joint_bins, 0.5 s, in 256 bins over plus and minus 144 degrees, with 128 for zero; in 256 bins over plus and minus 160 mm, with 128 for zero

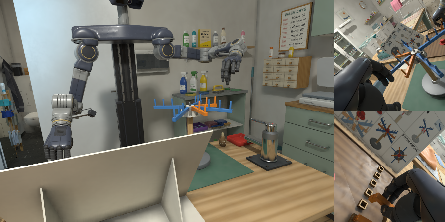R joints 77 22 -74 97 15 -62 -1, 501 -316 88, 6 -12 -99, 100 1 6, 7, tips 15 35 124, 24 57 125, 6 57 125, -10 40 60, -21 39 54. L joints 94 84 -86 88 135 -65 -67, 444 376 322, 22 -27 -94, -60 72 -35, 40, tips 15 -19 125, 24 -74 125, 6 -74 125, -10 -40 66, -21 -39 59. Torso joints 711. Base. Camera 1178 -178 402, -92 32 -23, 34 94 -5

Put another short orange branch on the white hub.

118 129 130 140 125 119 140 0 128 128 128 128 128 128 128 128 128 128 129 127 128 129 126 128 128 128 128 128 128 128 105 128 128 128 128 128 128 128 128 128 128 128 128 128 128 128 128 128 128 128
